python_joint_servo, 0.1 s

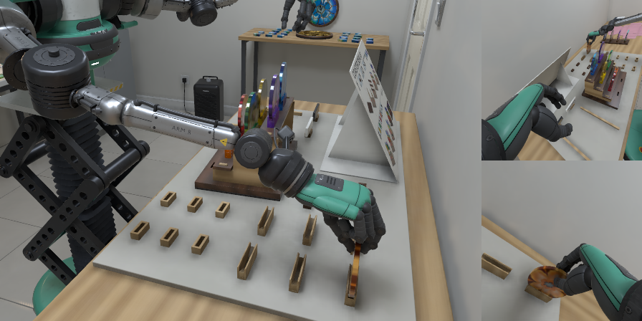R joints 75 29 -76 37 62 -21 16, 778 -316 113, 37 0 -93, 93 1 37, 4, tips 15 33 125, 24 52 126, 6 52 124, -10 40 63, -21 40 57. L joints 64 60 -21 65 97 -101 -26, 500 429 315, -22 -31 -92, -82 57 0, 40, tips 15 -19 125, 23 -74 125, 6 -74 125, -10 -40 66, -22 -39 59. Torso joints 288. Base. Camera 752 -827 501, -28 84 -46, 95 31 1
right.servo_j([1.308, 0.514, -1.318, 0.641, 1.081, -0.373, 0.282])
right.gripper.move(0.004)
right.move_thumb(0.015, 0.033, 0.125)
right.move_index(0.024, 0.052, 0.126)
right.move_middle(0.006, 0.052, 0.124)
right.move_ring(-0.010, 0.040, 0.063)
right.move_little(-0.021, 0.040, 0.057)
left.servo_j([1.110, 1.045, -0.370, 1.129, 1.688, -1.763, -0.454])
left.gripper.move(0.040)
left.move_thumb(0.015, -0.019, 0.125)
left.move_index(0.023, -0.074, 0.125)
left.move_middle(0.006, -0.074, 0.125)
left.move_ring(-0.010, -0.040, 0.066)
left.move_little(-0.022, -0.039, 0.059)
torso.move(0.288)
base.move(0.000, 0.000, 0.000)

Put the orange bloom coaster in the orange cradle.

right.servo_j([1.324, 0.551, -1.315, 0.711, 1.034, -0.405, 0.336])
right.gripper.move(0.000)
right.move_thumb(0.017, 0.057, 0.116)
right.move_index(0.021, 0.041, 0.121)
right.move_middle(0.005, 0.046, 0.121)
right.move_ring(-0.010, 0.040, 0.061)
right.move_little(-0.021, 0.040, 0.055)
left.servo_j([1.109, 1.046, -0.370, 1.130, 1.688, -1.763, -0.454])
left.move_ring(-0.010, -0.041, 0.066)
